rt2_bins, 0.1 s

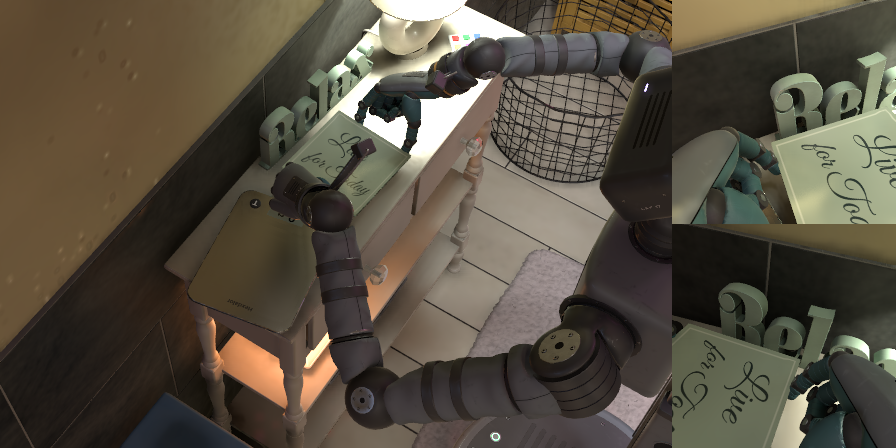R 510 -123 60, 3 46 -89, 100 -8 -1, 51, tips 13 2 124, 14 91 125, 6 44 73, -10 40 65, -21 39 58. L 533 30 60, -4 -47 -88, -100 7 0, 51, tips 12 -3 124, 14 -93 126, 6 -44 73, -10 -41 65, -21 -39 59. Camera -15 859 1485, 29 -47 -84, -84 -55 2

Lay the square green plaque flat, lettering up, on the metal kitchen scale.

0 130 144 128 128 128 131 122 128 128 128 128 128 128 128 128 128 128 128 128 128 128 128 128 144 128 128 128 131 122 128 128 128 128 128 128 128 128 128 128 128 128 128 128 128
